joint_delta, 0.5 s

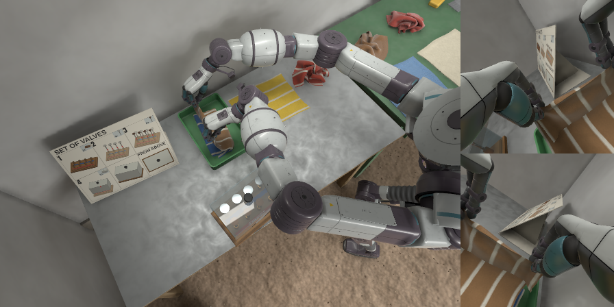R joints 126 30 -81 55 107 -51 -29, 1036 -127 169, 15 18 -97, 66 71 24, 0, tips 20 48 154, 31 62 155, 6 61 155. L joints 144 15 -110 85 57 -92 108, 913 11 172, 23 18 -96, -76 -58 -29, 0, tips 21 -46 153, 30 -64 155, 6 -61 153. Torso joints 290. Base. Camera 611 542 1268, 17 -39 -91, -96 -27 -6

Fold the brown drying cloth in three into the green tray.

R482469508459496510479500t505533486i497480491m501489494 L481509491489480521499500t503470487i498522490m500506497 B500500500
